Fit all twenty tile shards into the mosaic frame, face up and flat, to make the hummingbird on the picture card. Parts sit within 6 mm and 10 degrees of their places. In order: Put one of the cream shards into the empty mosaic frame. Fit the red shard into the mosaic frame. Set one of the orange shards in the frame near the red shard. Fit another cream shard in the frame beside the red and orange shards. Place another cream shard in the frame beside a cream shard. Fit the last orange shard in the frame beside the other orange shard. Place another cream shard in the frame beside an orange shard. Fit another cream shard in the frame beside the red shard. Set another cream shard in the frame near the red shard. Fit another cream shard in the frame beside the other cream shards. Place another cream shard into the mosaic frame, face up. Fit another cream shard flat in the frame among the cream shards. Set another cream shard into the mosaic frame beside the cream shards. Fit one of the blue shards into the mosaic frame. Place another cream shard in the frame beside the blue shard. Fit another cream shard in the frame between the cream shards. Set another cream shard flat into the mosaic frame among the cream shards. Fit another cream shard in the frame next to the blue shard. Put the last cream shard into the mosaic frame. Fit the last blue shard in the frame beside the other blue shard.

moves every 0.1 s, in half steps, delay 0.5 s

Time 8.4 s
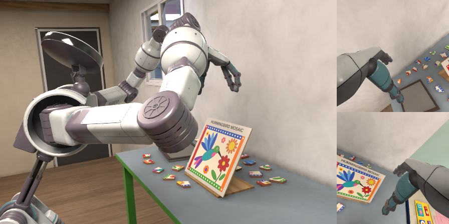C510 R543525511501600500597499524119t521486652i530630654m506630655e496532411 L522509657501600500403501475119t521514652i530370654m506370654e429535695

R500464500e489460499 L500462500e494464492
R498456501e487452500 L500458500e492458491
R498456501e484450500 L499458498e494458489
R500464500e484456500 L500464500e494464487
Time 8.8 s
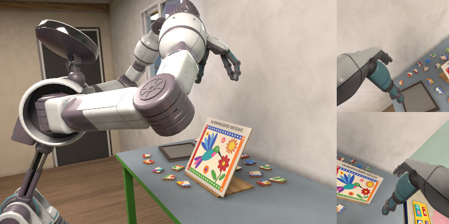C510 R543515511501600500597499524119t521486652i530630654m506630655e494523411 L522499657501600500403501475119t521514652i530370654m506370654e429527693

R503474500e480460498 L503474500e490468488
R506486501500500500500e482468497 L506486501e490476490
R506498501500500503500e490486500 L507498502500500503500e500492490
R504506502e500502503 L505508503e509508492
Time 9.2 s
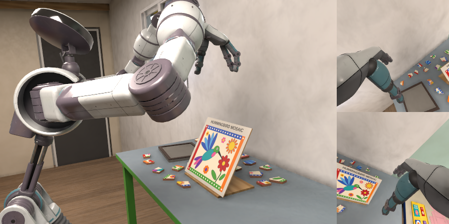C510 R543508511501600500597499524119t521486652i530630654m506630655e493516411 L522492657501600500403501475119t521514652i530370654m506370654e428520692

R504500502 L504502502
hold
R497492500
hold
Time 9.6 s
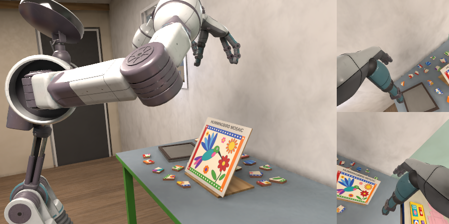C510 R543502511500600500597500524119t521486652i530630654m506630655e488507411 L522486657501600500403501475119t521514652i530370654m506370654e427514689

hold
Li498500500m500512500
Li495500500m500542491
Li493500499m501567464
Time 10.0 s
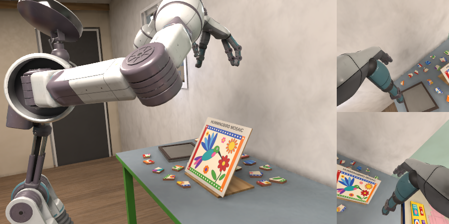C510 R544503512499600500597501524119t521486652i530630654m506630655e489507411 L523487657500600500403500475119t521514652i530370654m506370654e428515688

Li494500499m502558446
Lm501530456
Lm501508479
Lm501503491
